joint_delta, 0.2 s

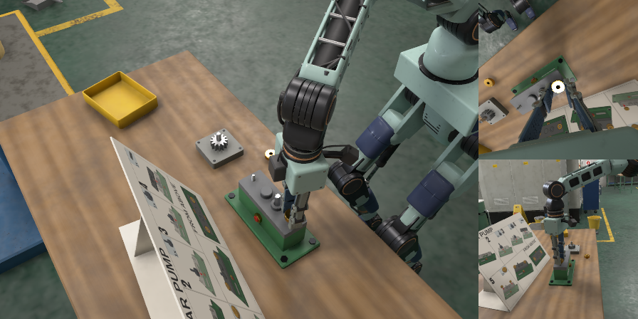R joints 3 53 44 66 -36 74 -130, 614 203 112, 0 -2 -100, 19 98 -2, 27. Torso joints 331. Camera 926 619 840, -29 -60 -75, -89 45 -1

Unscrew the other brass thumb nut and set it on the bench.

R493491499491509515519473
